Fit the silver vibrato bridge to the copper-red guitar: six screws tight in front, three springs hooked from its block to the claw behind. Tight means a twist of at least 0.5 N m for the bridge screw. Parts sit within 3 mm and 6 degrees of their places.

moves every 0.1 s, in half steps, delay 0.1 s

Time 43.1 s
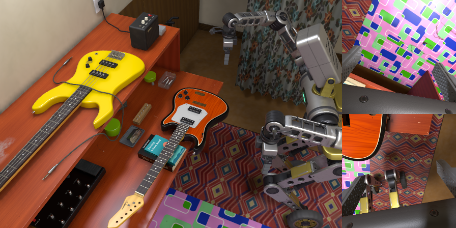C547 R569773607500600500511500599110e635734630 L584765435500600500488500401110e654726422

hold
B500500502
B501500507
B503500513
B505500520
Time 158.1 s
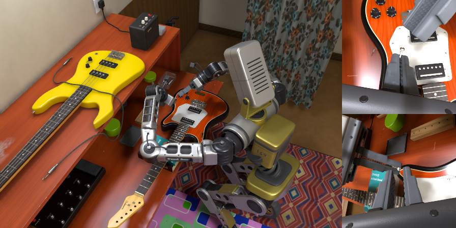C547 R505796559418551473507555583014e606792612 L499804554542578547573502432001e474783460

R480512492
R481512494
R486510495
R490506496
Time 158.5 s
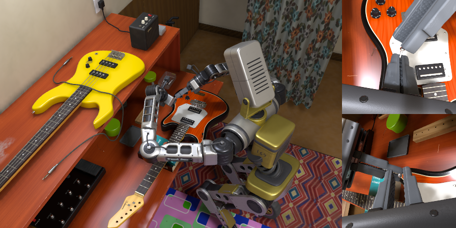C547 R502797558418550472507557582014e603794610 L499804555542578547573502432001e474783460

hold
R497502500
hold
R500500500
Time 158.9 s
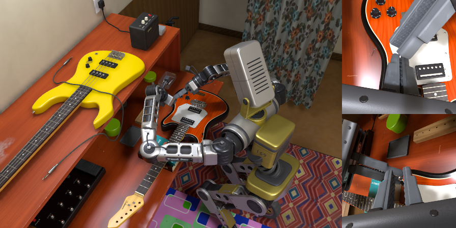C547 R500799557418550472507557582014e602795610 L499804555542578547573502432001e474783460

hold
R500500500500500500486
R500500500
hold
hold
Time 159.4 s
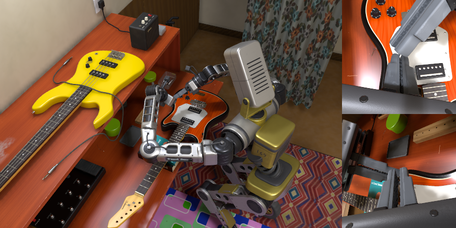C547 R500799557418550472507557582005e602795610 L499804555542578547573502432001e474783460

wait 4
L500500500500500500512
hold
hold
hold
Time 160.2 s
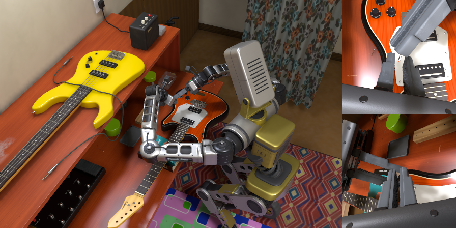C547 R500799557418550472507557582005e602795610 L499803554542578547573502432014e474783460

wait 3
L499500499
L497496497
L497492494
R501496501 L497490494
R504492504 L494490495e500492492
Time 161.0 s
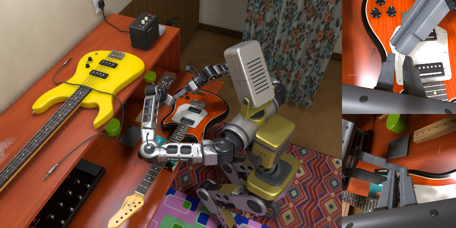C547 R500799557418550472507557582005e602795610 L498803554542578547573502432013e474783460

R513496512504502496500e504492501 L493488493e500490492
R526506522511506485500e510482507 L493486490e500492492
R539522528517510475500e509468508 L491484489e500494492
R548534533525514466500 L488480489e498488490
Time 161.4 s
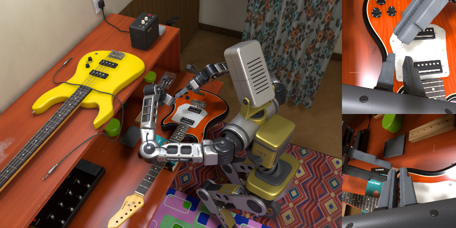C547 R503798560420555476511553584005e603792611 L497800552542578547573502432013e474781458

R555546537532518459500 L487478485e498492490
R563552541535518453500 L484470482e498492490
R562552538532518453500 L485472484
R555546534527516459500 L488480489
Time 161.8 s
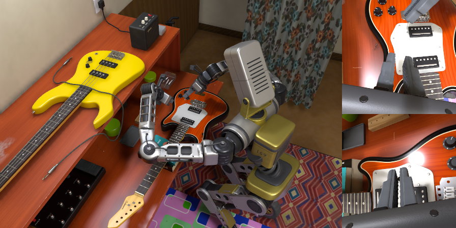C547 R513806567434575496531531590005e603784612 L495796550542578547573502432013e474779456

R543542524519510474500 L494490495
R530540511508504488500
R520538505
R511528502 L500500500
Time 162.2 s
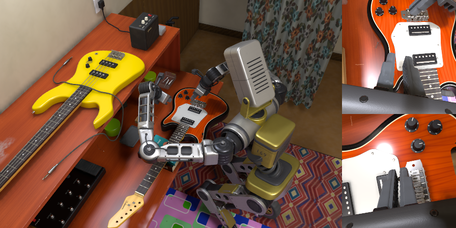C547 R524816573455588516544506590005e602782612 L493792547542578547573502432013e474778456

R508516500
R503508500
R500502500
hold
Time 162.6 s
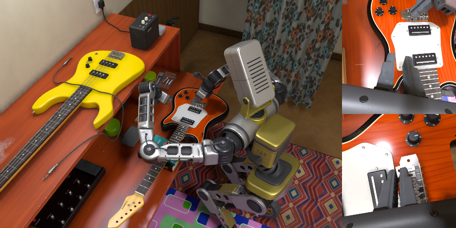C547 R526821574455588516544506590005e604784612 L493792547542578547573502432013e474778456

hold
R500500500
R499504501499500501500
R499506501
R500506500499500501500
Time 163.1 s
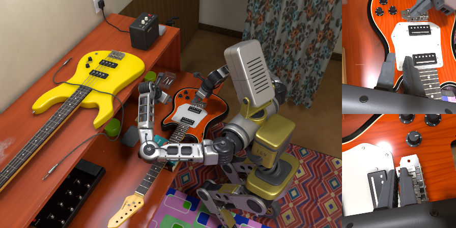C547 R526822574455588515544507590005e605784612 L493792547542578547573502432013e474778456

R500506500
R500506500
R499504499
R499504499
